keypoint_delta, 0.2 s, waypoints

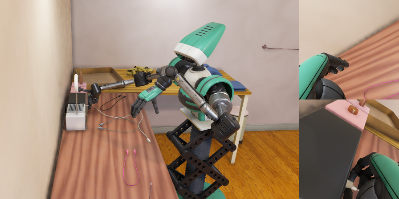R -361 864 1865, -18 98 6, -17 -9 98, 3, tips 18 33 106, 19 59 108, 6 44 64, -10 42 57, -22 41 52. L 18 574 1220, 0 100 0, 94 0 33, 96, tips 15 12 123, 21 -106 124, 4 -106 125, -12 -107 122, -28 -104 102. Base. Camera 893, 3 38 92, 100 -7 0

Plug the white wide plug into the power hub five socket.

R499500500498500502500501494t504528480i506473479m500500500r500501500l500501500 L500500500 B500500500
